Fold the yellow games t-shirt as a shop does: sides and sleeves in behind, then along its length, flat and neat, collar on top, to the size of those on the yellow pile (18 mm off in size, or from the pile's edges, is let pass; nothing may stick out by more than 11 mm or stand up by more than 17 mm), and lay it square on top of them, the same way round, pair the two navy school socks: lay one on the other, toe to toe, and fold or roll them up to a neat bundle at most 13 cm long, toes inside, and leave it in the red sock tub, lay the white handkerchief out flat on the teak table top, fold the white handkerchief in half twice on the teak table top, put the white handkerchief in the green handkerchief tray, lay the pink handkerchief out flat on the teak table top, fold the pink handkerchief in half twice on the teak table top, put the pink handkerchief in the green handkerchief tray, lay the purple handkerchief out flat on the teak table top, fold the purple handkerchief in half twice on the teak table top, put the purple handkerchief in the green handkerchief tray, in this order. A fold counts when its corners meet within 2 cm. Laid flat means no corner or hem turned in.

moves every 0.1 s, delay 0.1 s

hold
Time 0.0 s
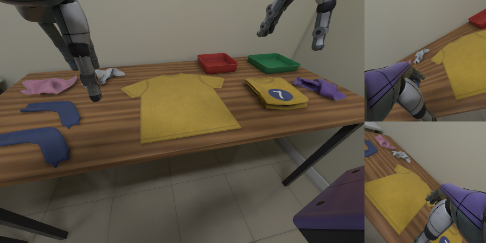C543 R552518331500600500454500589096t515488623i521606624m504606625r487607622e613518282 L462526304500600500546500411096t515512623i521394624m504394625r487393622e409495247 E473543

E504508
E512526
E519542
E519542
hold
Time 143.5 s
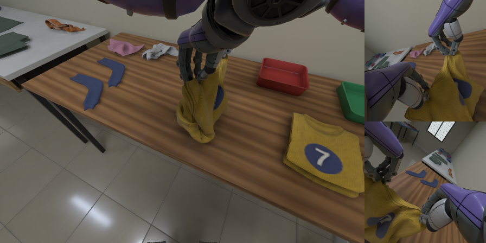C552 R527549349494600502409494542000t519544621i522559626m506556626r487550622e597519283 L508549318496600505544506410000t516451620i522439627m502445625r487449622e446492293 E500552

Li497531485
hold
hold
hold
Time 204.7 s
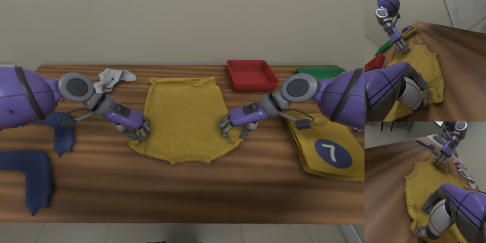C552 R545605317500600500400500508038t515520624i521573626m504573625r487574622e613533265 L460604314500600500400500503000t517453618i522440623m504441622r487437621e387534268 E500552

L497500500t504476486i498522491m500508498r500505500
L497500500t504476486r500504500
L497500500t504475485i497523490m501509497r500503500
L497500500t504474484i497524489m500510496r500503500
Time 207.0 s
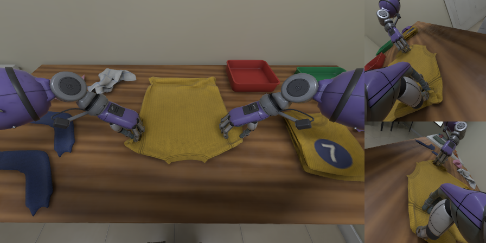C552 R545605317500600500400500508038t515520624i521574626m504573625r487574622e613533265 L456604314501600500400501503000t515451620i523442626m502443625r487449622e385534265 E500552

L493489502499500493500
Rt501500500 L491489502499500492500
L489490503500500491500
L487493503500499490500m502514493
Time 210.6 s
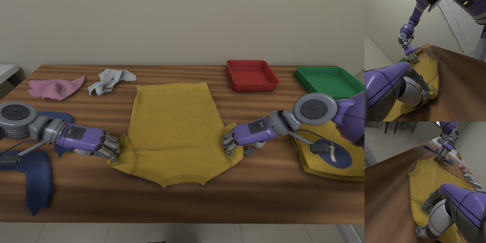C552 R545605300500600500400500506038t515521624i521574625m504573625r487574622e619533254 L444602294531595499405531503000t515451620i522442626m503444626r487451621e375536240 E500552

R500501475 L502500483499500502500
R501501476499499500500 L501500484499500502500
R501501478 L501500486500500502500
R500501480 L501500488
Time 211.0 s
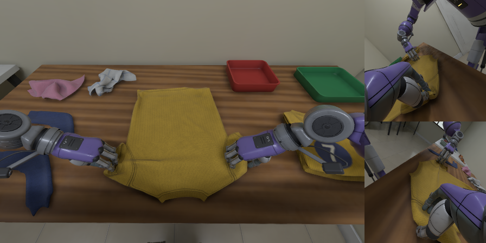C552 R545605289500600500400500504038t515521624i521573625m504574625r487574622e622533247 L444603287527596499404527503000t515451620i522442626m503444626r487451621e374534235 E500552

R500501483 L501501490500500501500
R500501490
hold
L500500500
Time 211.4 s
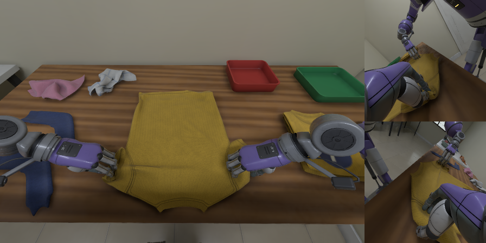C552 R545605284500600500400500504038t515521624i521573625m504573625r487574622e623533242 L445603284526597499404526503000t515451620i522442626m503444626r487451621e373532232 E500552

hold
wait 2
L499500500500500503500
L498501501501500505500t505477487i497522490m502510495r500497501
L498501501501500506500t502497498i498509496m501502498r500492501
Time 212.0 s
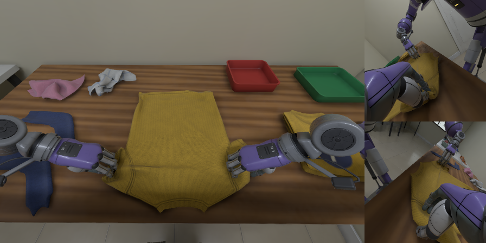C552 R545605284500600500400500504038t515521624i521573625m504573625r487574622e623533242 L444603284524597499403524503000t515451620i522442626m503444626r487450621e373532232 E500552

L498501501500501506500t500510503i497502499m501500499r500492500
Rm499500501 L498501501500502508500t499519504i497495499m500493499r500489500
L498501502501503510500t500515504i498499500m500498500r500497500
L497501502501504510500t500513502i499493500m500493501r500494500
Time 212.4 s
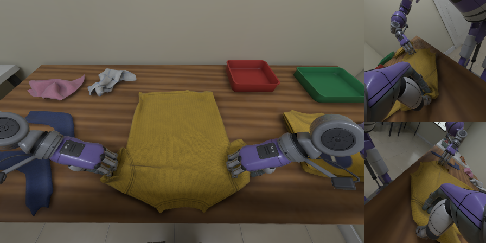C552 R545605284500600500400500504037t515521624i521573625m504573625r487574622e623533242 L443604284513599500401513505009t515464624i521441625m504440625r487440622e373532233 E500552

Ri500501500 L496501503501504510500t500503500i500497500m500498500r500498500
Rm500501500 L495500504501504510500t500505500i500493500m500493500r500492500
Rm501501500 L494499504501504510500t500499499i500499500m500499500r500498500
L493500504500503506500t500504500i500495500m500495500r500495500
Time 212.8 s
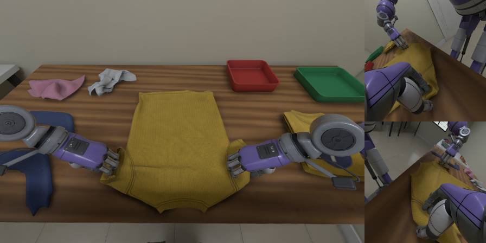C552 R545605283500600500400500504038t515521624i521574625m503573625r487574622e623533242 L441604286498600501401498511022t515472625i521435626m504434625r487434622e374533236 E500552

L491500504t500501500i500499500m500499500r500499500
L488500505500501501500t500504500i500496500m500497500r500497500
L486500506t500502500i500498500m500499500
L484501507500501501500t500503500i500498500m500498500r500498500
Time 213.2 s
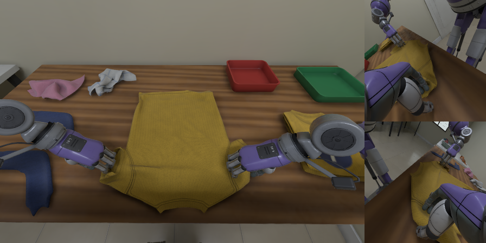C552 R545605284500600500400500504038t515521624i521574625m504573625r487574622e623533242 L436604287494600501401494513028t515474625i521432625m504432625r487431622e374533237 E500552

L483501507500501501500i500499500r500498500
Ri500499500 L482500507500501501500i500499500
L482500507500501501500t500501500i500499500m500499500
L483500506500501501500i500499500m500499500
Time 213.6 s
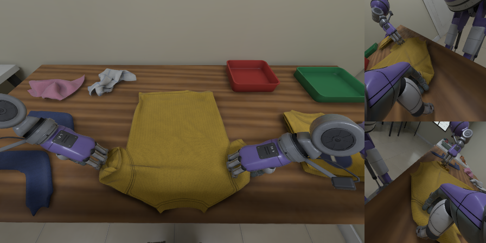C552 R545605284500600500400500504038t515521624i521573625m504573625r487574622e623533242 L429604290493600501401493515031t515476625i521430626m504430625r487429622e374533237 E500552

L485500506500501501500t500501500i500499500m500499500r500499500
L488500506500502501500m500499500
L491500505
L493497504
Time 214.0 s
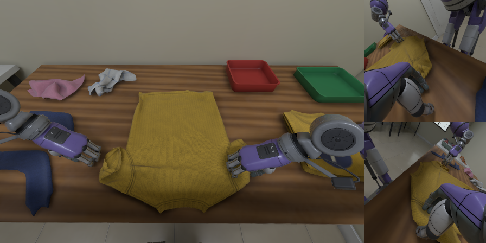C552 R545605284500600500400500504038t515521624i521573625m504573625r487574622e623533242 L423604293492600501402492517033t515477625i521429626m504429625r487428622e374533237 E500552

L494494503
L496489502
L497485502500500501500
L498482502
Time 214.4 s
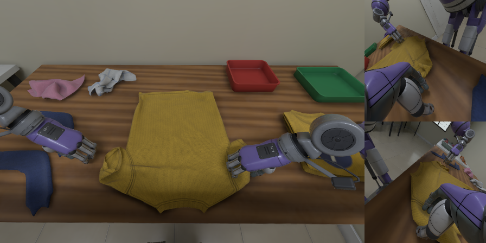C552 R545605283500600500400500504038t515521624i521573625m504573625r487574622e623533242 L420600294492600501402492517033t515477625i521429626m504429625r487428622e374532236 E500552

L498482501
L499488500
hold
hold
